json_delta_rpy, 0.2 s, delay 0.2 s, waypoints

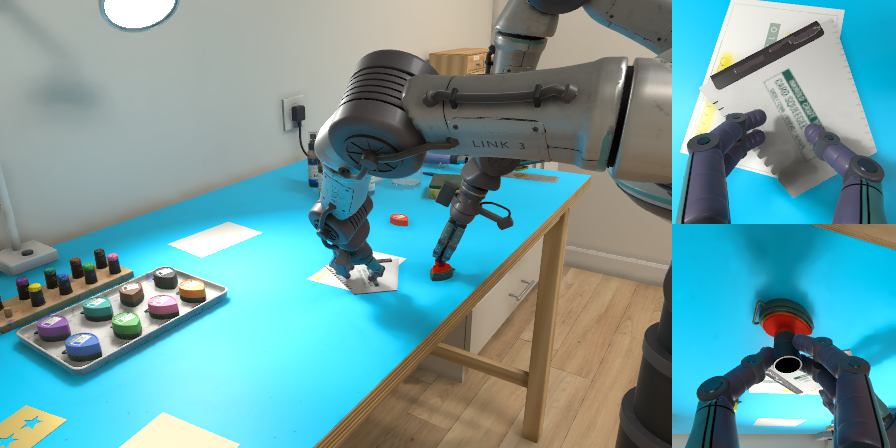R 340 -82 41, 36 11 -93, -31 95 0, 10, tips 0 -10 95, 8 11 96, -8 11 96. L 432 5 16, 24 -57 -79, -97 -22 -14, 25, tips 0 19 96, 8 -17 96, -8 -17 96. Camera 12 618 377, 56 -75 -36, -81 -59 -3

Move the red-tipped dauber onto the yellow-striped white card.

{"right": {"position": {"x": 13.9, "y": 2.0, "z": 13.5}, "rotation": {"roll": 0.5, "pitch": 0.0, "yaw": 0.0}, "grip": 0.00, "thumb": {"thumb_x": 0.0, "thumb_y": 11.0, "thumb_z": -5.0}, "index": {"index_x": 0.0, "index_y": -8.4, "index_z": -3.4}, "middle": {"middle_x": 0.0, "middle_y": -7.6, "middle_z": -3.0}}, "left": {"position": {"x": -0.1, "y": 0.1, "z": -1.2}, "rotation": {"roll": -0.4, "pitch": 0.1, "yaw": -0.1}, "grip": 0.32, "thumb": {"thumb_x": 0.0, "thumb_y": 0.0, "thumb_z": 1.0}, "index": {"index_x": 0.0, "index_y": 0.0, "index_z": 0.5}, "middle": {"middle_x": 0.0, "middle_y": -1.0, "middle_z": 0.7}}}
